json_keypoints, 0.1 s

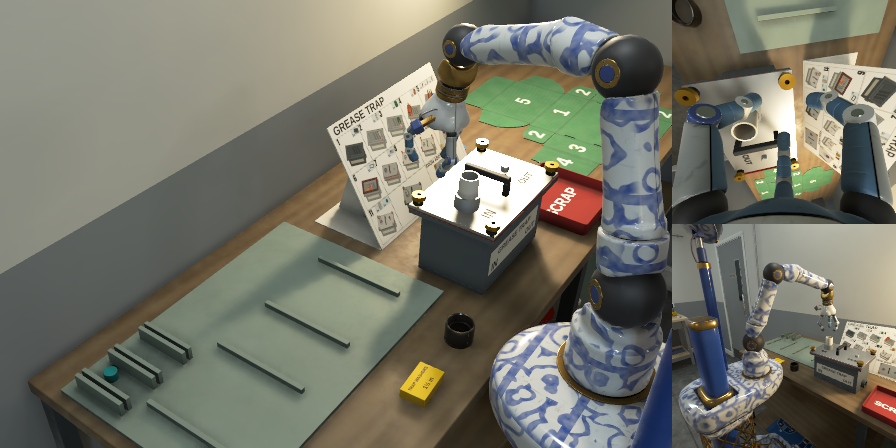R 506 -157 278, 17 0 -99, 80 -58 14, 58, tips 0 -37 146, 32 18 147, -32 19 147. Base. Camera -135 978 1057, 50 -64 -59, -79 -61 -1
{"arm": {"points": [485.6, -156.9, 396.8, 474.5, -134.4, 273.1, 537.4, -179.6, 283.9], "thumb": [0.0, -37.0, 146.5], "index": [32.1, 18.3, 147.0], "middle": [-32.4, 18.7, 146.7]}, "base": [0.0, 0.0, 0.000]}

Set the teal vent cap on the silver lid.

{"arm": {"points": [525.6, -125.8, 395.4, 520.1, -104.4, 271.1, 584.2, -146.8, 285.6], "thumb": [0.0, -36.6, 146.4], "index": [32.2, 18.4, 146.9], "middle": [-32.5, 18.9, 146.7]}}
